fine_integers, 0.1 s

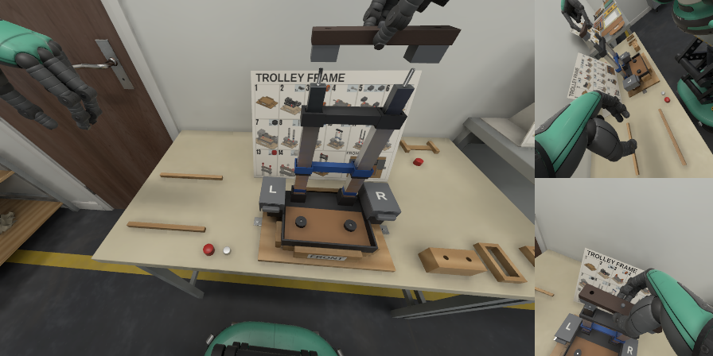R 470 -100 1153, 2 32 -95, 100 -5 1, 21, tips 16 28 124, 23 64 126, 6 64 125, -10 42 56, -22 41 51. L 408 335 1061, 0 0 -100, -17 99 0, 38, tips 15 -20 125, 24 -73 125, 7 -74 126, -10 -40 66, -21 -39 60. Base. Head 5 35. Camera 190 8 1196, 66 7 -75, 9 -100 -2
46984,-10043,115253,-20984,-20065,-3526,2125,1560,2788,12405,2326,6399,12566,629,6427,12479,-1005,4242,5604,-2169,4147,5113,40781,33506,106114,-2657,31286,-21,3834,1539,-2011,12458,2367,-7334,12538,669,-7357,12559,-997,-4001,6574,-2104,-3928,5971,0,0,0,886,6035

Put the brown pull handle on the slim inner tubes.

46995,-10012,114802,-20523,-20370,-3533,607,1736,4232,12010,2217,5554,12336,606,5911,12278,-1006,4244,5580,-2110,4072,5147,40788,33498,106107,-2658,31289,-20,3831,1549,-1954,12459,2370,-7336,12536,668,-7362,12556,-1006,-4027,6504,-2076,-3931,5984,2,-4,0,884,6035
